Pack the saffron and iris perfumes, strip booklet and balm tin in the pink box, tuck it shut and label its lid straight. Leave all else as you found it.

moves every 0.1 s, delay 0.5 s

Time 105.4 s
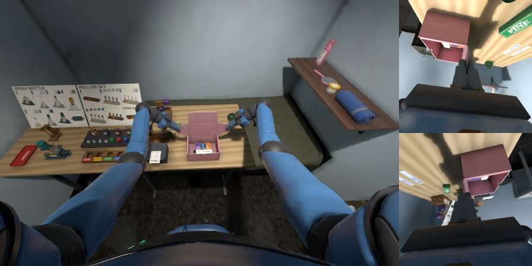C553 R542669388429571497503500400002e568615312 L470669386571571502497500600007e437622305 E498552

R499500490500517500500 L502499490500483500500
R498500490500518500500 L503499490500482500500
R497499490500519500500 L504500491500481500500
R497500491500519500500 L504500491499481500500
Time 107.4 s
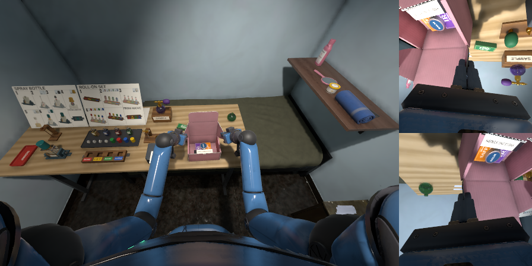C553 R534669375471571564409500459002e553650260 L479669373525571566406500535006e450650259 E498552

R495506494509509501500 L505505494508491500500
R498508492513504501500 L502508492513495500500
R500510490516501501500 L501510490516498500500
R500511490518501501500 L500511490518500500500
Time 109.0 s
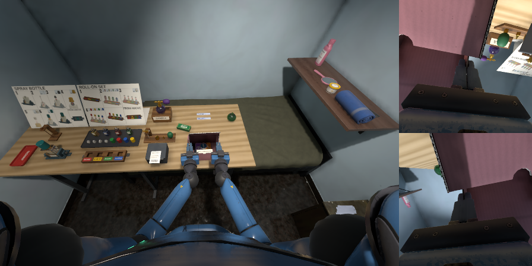C553 R528680366500518598400497501002e555652235 L486680364493518598400503492006e447652241 E498552

hold
hold
L500500500
L500498492
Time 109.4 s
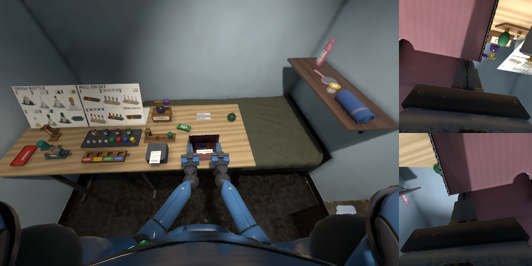C553 R528681365500515599400496500002e555652235 L486680364493515599400503493006e447652241 E498552

L501496479500499499484
L502485473500500500500
L502468476499501500500
L504458484496502500500
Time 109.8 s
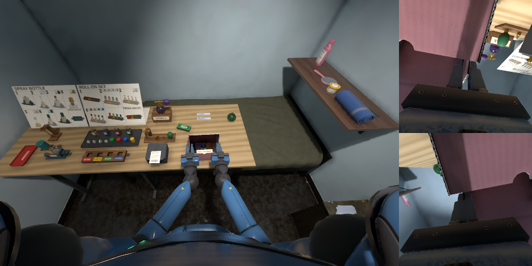C553 R528681365500516599400496500002e555652235 L486681364493516599400502493016e447652241 E498552

L507455491492504501500
L510454496488505501500
L511454499486507501500
L513456502485508502500
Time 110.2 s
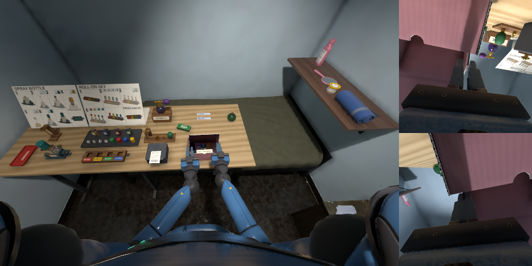C553 R528681365500516599400496500002e555652235 L486678356493516598400503493007e443652235 E498552

L515460504486508502500
L516469513489506501500
L518482525493504501500
L517498529496502501500
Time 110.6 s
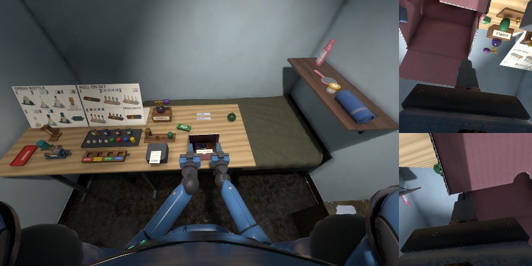C553 R528681365500516599400496501002e555652235 L489658351498528596400502497000e441652233 E498552

L512511525
L507519510
L502523492
L499527483
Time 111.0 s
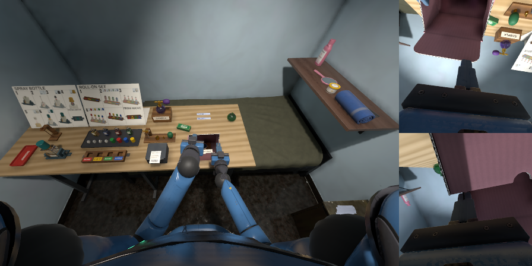C553 R528681365500516599400496500002e555652235 L496641353508547588400500509000e450652245 E498552

L498531484
L498534491
L499537497
L499534503
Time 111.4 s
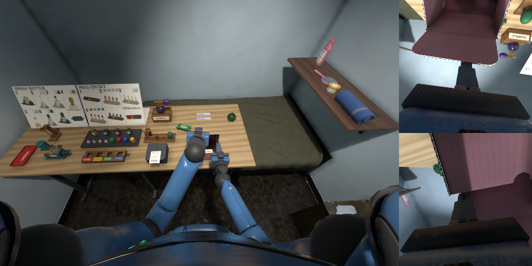C553 R528681365500516599400497500002e555652234 L501644363509550586401499511000e456650253 E498552

L499527508
L499518507
L499509503
hold
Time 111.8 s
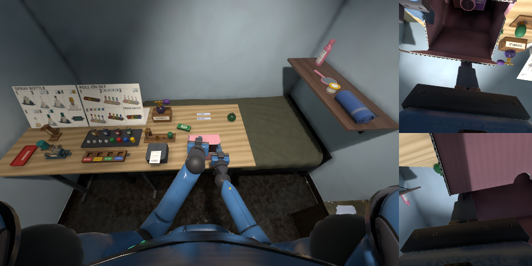C553 R528681365500515599400497501002e555652235 L501656358509550586401500511000e451652246 E498552

hold
L499500498
L499497496
L500493495
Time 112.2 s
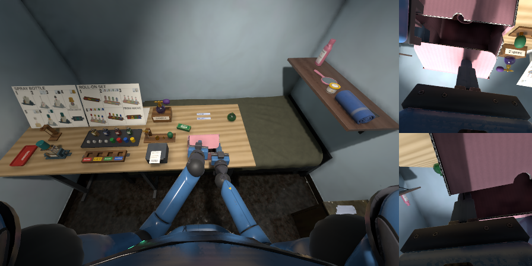C553 R528681365500515599400497500002e555652235 L501667360509550586401499511000e450652245 E498552

L500492495
L500492496
R499500500500500500512 L500493497
hold
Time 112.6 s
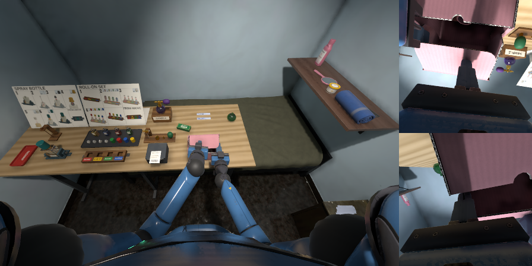C553 R528681365500515599400497500002e555652235 L501668360509550586401499511000e450652245 E498552

L500499500
hold
hold
hold
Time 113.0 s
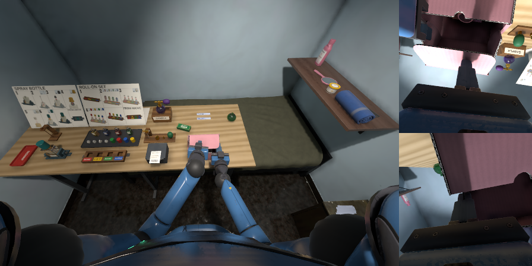C553 R528681366500516599400497501002e555652235 L501664357509550586401499511000e450652244 E498552

R500499498
R500498489
R500496477
R501492465497499498500
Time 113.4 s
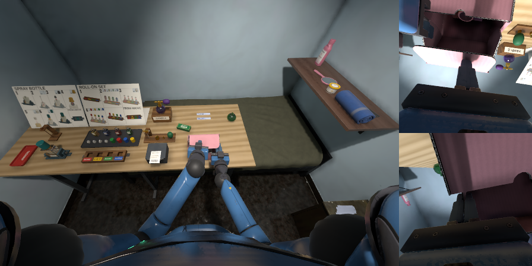C553 R528681366500516599400497501013e555652235 L501663357509550586401499511000e449652244 E498552

R501488459493499497486
R502485468491498496500
R502483482489497494500
R502481492487496494500
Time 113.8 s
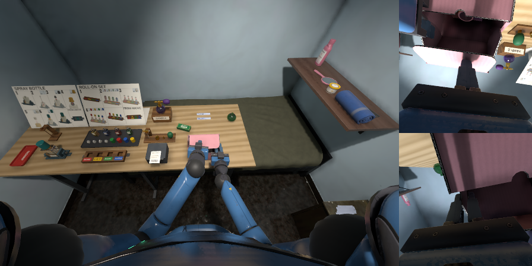C553 R528681363500516599400497501014e556652233 L501663357509550586401500511000e450652244 E498552

R501477497485495494500
R500474502484494493500
R498473508483493493500
R496474515483492494500
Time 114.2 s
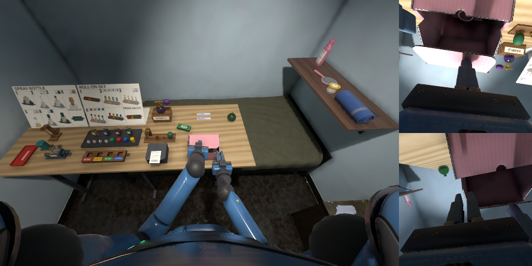C553 R528676348499525597400501499006e563649220 L501663357509550586401499511000e450652244 E498552

R494477521484491494500
R492481526484491494500
R490485529484491495500
R488490531484491496500 L500500501501500500500
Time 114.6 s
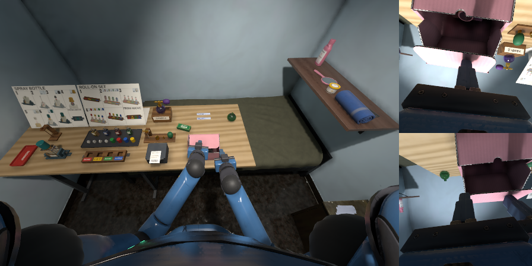C553 R529666346496546589401509491000e561650221 L501663357509550586401500511000e450652244 E498552

R485496532484491496500 L500500500504500499500
R482501532484490496500 L501500499508500499500
R479506531485490497500 L501501498511500499500
R478512530485490498500 L502500498512500499500
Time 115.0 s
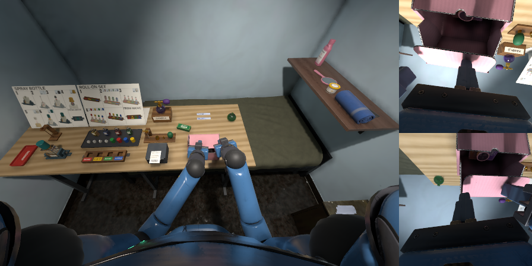C553 R526655355490567574404514474000e552652243 L501663357509550586401500511000e450652244 E498552

R476519528486489499500 L502500497513500499500
R477524524488491500500 L503500497514500498500
R481529516492494500500 L503500497513500498500
R487528507497497500500 L502500497512500499500
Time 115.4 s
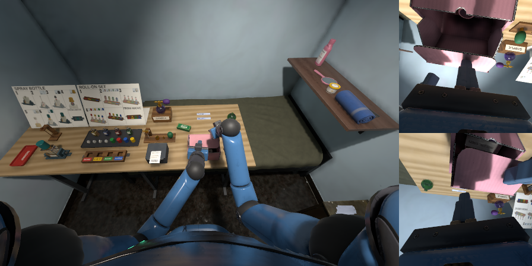C553 R520653369485584553410511457000e545646272 L501663357509544589401500510000e448652242 E498552

R494522498 L501500498510501499500
R499516492 L502502496507501499500
R500510491500500500500 L501505494
R500505493 L501508493
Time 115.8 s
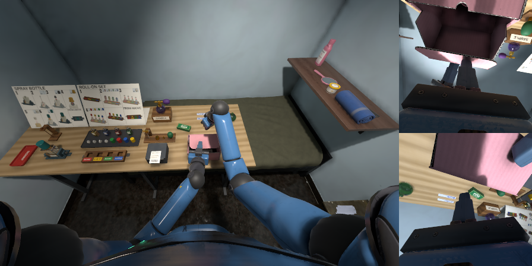C553 R509661381480593531418502442000e540636291 L502663356510526596400500510000e445652238 E498552

R500505494 L500509493
R500504496 L500508494
R500503497 L500507495
R500502498 L500505497
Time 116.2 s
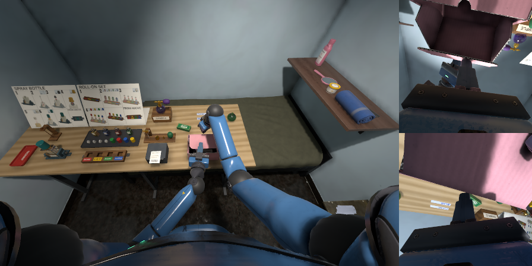C553 R506671382480594527420500440000e539636291 L503663354511511599401500511000e444652236 E498552

hold
hold
L500503498
L500507496
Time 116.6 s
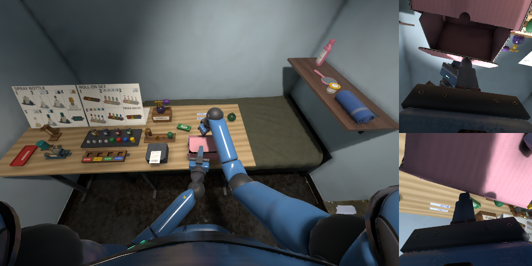C553 R506673379480594527420500440000e539637289 L503667351511510599401500511000e443652235 E498552

L500511496
L500514498
L499516502
L500515507
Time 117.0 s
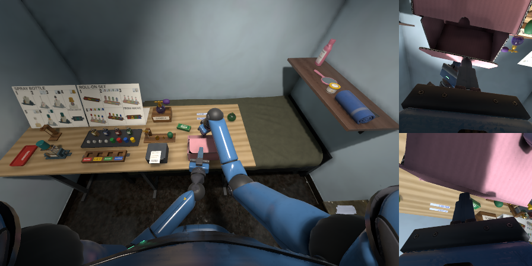C553 R506674379480594527420500440000e539637288 L503668351511510599401500511000e442652235 E498552

R500500500 L499515511
L499513513
L499511513
L499510513
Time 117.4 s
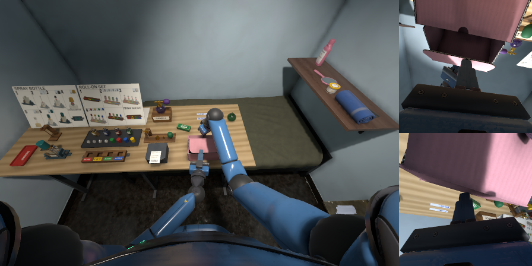C553 R506674379480594527420500440000e539637288 L503673349511510599401500511000e442652234 E498552

L499507511
L499504508
R500501498 L500501504
R500503496
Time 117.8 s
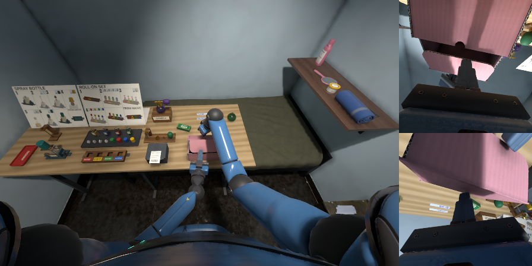C553 R506674379480594527420500440000e539638288 L503679353511510599401500511000e445652238 E498552

R500506494
R500508492
R500509492
R501509493
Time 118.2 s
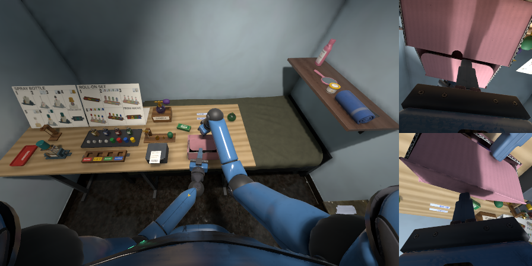C553 R506674379480594527420500440000e539638288 L502682358511510599401500511000e448652241 E498552

R501511493 L498498498
R500512493 L496498494
R500513493 L494497490
R500513494 L492495488
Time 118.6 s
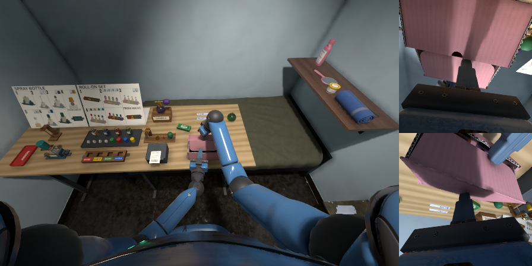C553 R506675377479594528420500440000e540639286 L502683358511511599401500511000e448652241 E498552

R500513495 L490496486
R500512496 L490496486
R500511497 L491497486
R500511497 L492497486
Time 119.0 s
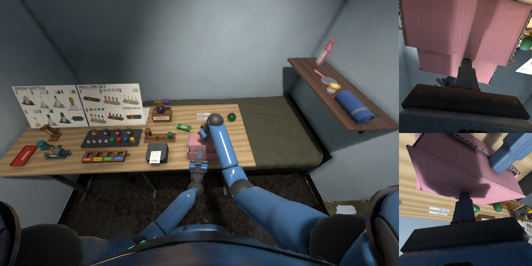C553 R506678375479594528420500440000e540640284 L501682357511511599401500511000e447652239 E498552

R500509498 L493497489
R500506498 L495498492
R500504499 L497499496
L499499499
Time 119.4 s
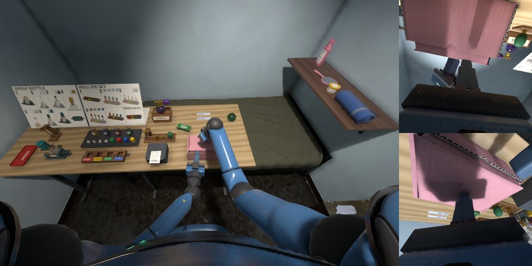C553 R506683373479594528420500440000e541642282 L497680351511511599401500511000e442652234 E498552

hold
hold
R500500499 L494501496499500504540
R501495499 L487501492497499508540
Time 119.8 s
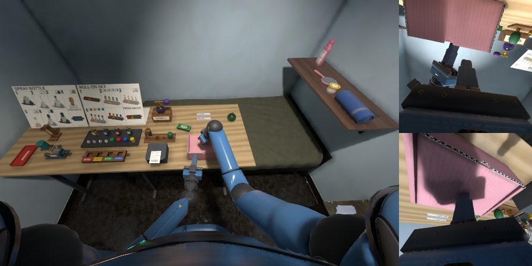C553 R506687373479594528420500440000e541642281 L494679346511511599401500511000e438652229 E498552

R502487500499498500500 L485501490496500512540
R505479501499496499500 L485501489495501516535
R516476503498492496500 L485502489495502517500
R526478507496488495500 L486502490494502517500
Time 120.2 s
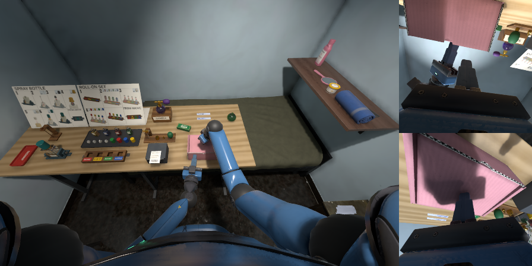C553 R506687373479594528420500440000e541642281 L494679346511510599401500511000e438651229 E498552

R533485509495487495500 L486502490494503517500
R538491510495486494500 L486502490494504517500
R538497510495487495500 L486502490494504517500
R535502509496489496500 L485502489494505517500
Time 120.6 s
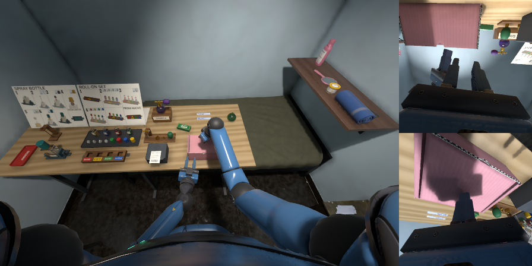C553 R507681373479594526422500438000e541641282 L488680341508518598402482511036e434650224 E498552

R526503506498493498500 L484501488494506517500
R517502504499497499500 L483501488494506517500
R509501502 L482502487494507516500
L482502487494507516500
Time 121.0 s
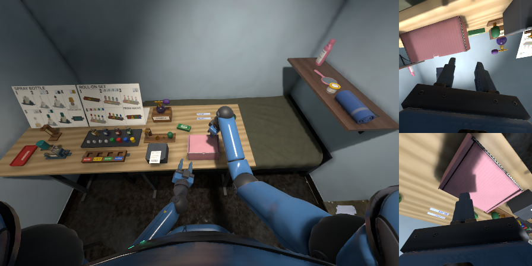C553 R521674376483597516436501423000e545637290 L481681337507529596411459519043e430649218 E498552

L481502488495507516500
R499500500 L479503488495508516500
L476503489494508516500
L474503490495508517500
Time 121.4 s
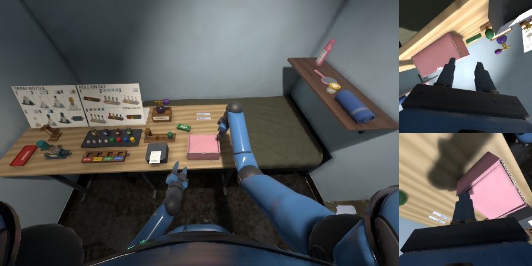C553 R533675379485598510445500416000e549634295 L474682332506539592426440531043e428646211 E498552

L472503492496508517500
L469504495496507517500
L466505499497507517500
L464506504498508517500
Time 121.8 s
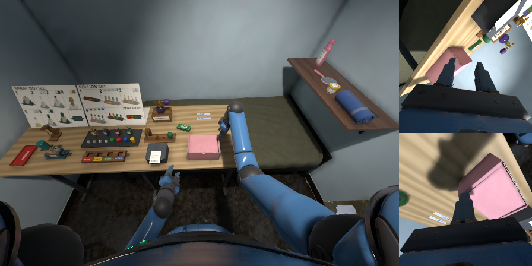C553 R534676379485598510445500416000e549634296 L466683326506549587447428544043e429644203 E498552

L464507514500506515500
L466508522501504512500
L478507523501502508500
L491504519
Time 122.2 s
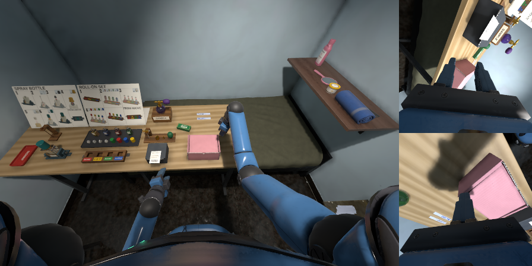C553 R534676380485598510445500416000e549634296 L453685323502556583472421554043e438641196 E498552

L498502510
L500500502
hold
hold
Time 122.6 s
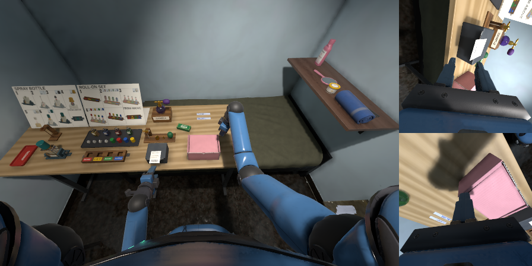C553 R534675380485598510445500416000e549634296 L437688328498556583495417556043e451644202 E498552

L500502511500501500500
L499504522
L499504523
L499503519
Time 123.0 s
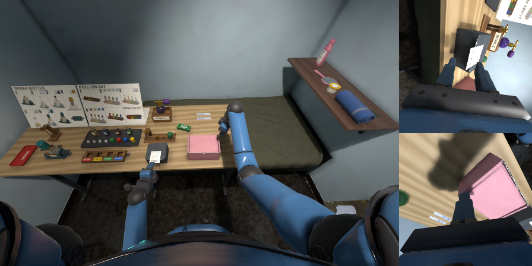C553 R534676379485598510445500416000e549634295 L435689333496556583498417556043e451646206 E498552

L500501512
L500501506
L500500503
hold
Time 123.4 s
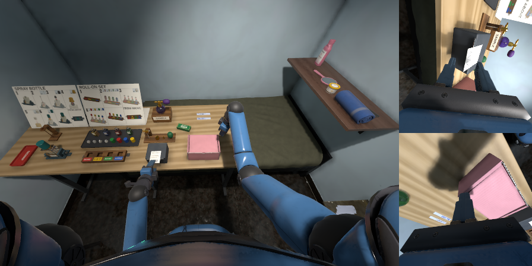C553 R534675380485598510445500416000e549634296 L435690339497556583498417556043e450648212 E498552

hold
L500500500500500500460
L500500500500500500460
L500500499500500500460
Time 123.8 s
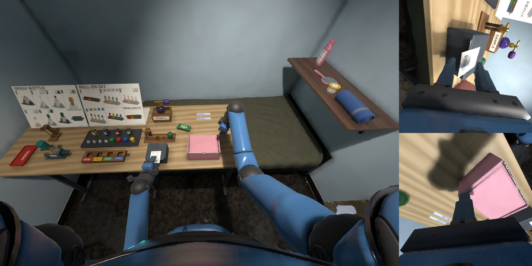C553 R534676379485598510445500416000e549633296 L435691344497556583498417556043e449650217 E498552

hold
hold
L500500500500500500470
hold
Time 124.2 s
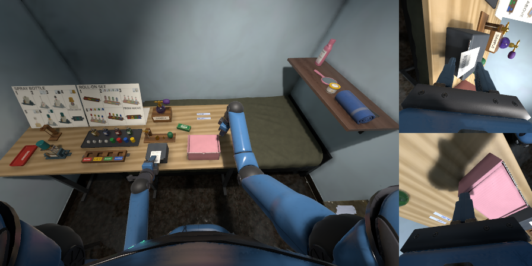C553 R534676379485598510445500416000e549633296 L435691345497556583498417556043e449650217 E498552

L500500500
hold
hold
hold
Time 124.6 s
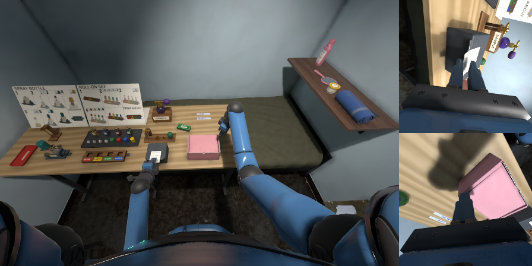C553 R534676379485598510445500416000e549634296 L435691345497556583498417556008e449650217 E498552

L500502497
L500500494
L501498489
L501496487
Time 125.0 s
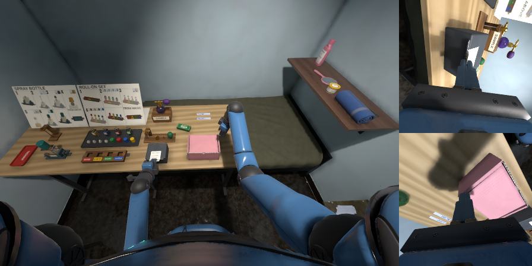C553 R534676380485598510445500416000e549634296 L435690345497555583498416555000e449650217 E498552

L500492486500499500500
L500488487502499500500
L500480490503500501500
L500473493505500501500
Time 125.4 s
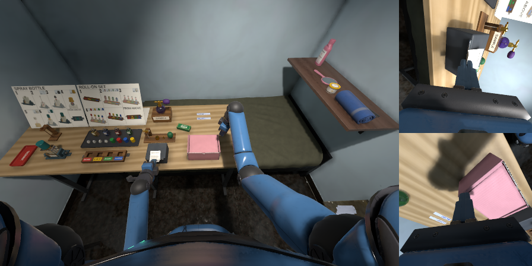C553 R534676379485598510445500416000e549633295 L435690343497555583498417555000e449650216 E498552

L500476496505499501500
L500484498503499501500
L500492500502500500500
L500497501
